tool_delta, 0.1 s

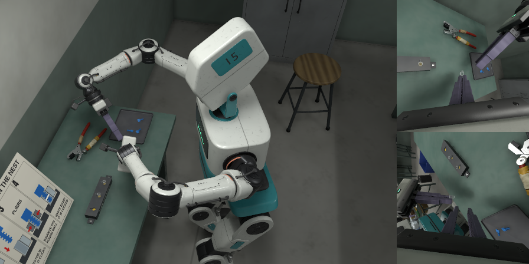R -301 1278 1106, 50 74 -45, -27 63 73, 28. L -267 1294 1029, -19 76 62, 14 -60 78, 1. Base. Camera 1403, 1 75 66, 100 -2 0

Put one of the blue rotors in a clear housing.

R469535495484506500488 L512480493507495539499 B500500500
